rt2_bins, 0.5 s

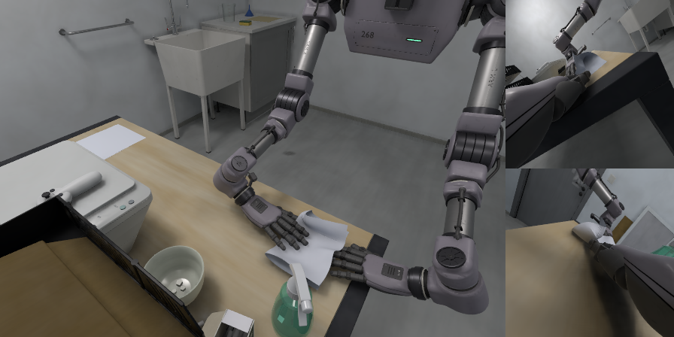R 508 -80 707, -3 32 -95, 5 95 32, 30, tips 55 104 74, 30 144 97, 5 154 102, -20 145 98, -44 122 86. L 504 161 701, 3 -37 -93, -6 93 -37, 30, tips 55 -104 74, 30 -143 97, 5 -154 101, -20 -145 97, -44 -122 85. Base. Camera 966 171 1347, -64 -47 -61, -59 81 -1

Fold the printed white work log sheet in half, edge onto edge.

0 129 129 139 128 126 128 182 128 128 128 128 128 128 128 128 129 128 127 128 128 129 127 128 128 128 128 128 128 216 128 128 128 128 128 128 128 128 128 128 128 128 128 128 128 128 128 128
